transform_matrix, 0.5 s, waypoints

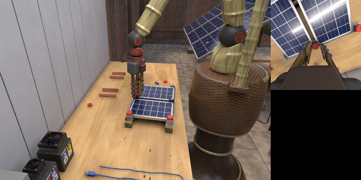R 453 276 87, 0 0 -100, 22 98 0, 35. Base. Camera 136 1117 584, 32 -82 -47, -93 -36 -1
matrix: -0.975 0.220 0.000 0.453 0.220 0.975 -0.003 0.276 0.000 -0.003 -1.000 0.087; gripper: 0.035
base: 0.000 0.000 0.000

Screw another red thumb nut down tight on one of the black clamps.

matrix: -0.997 -0.083 0.000 0.454 -0.083 0.997 0.003 0.276 0.000 0.003 -1.000 0.087; gripper: 0.014
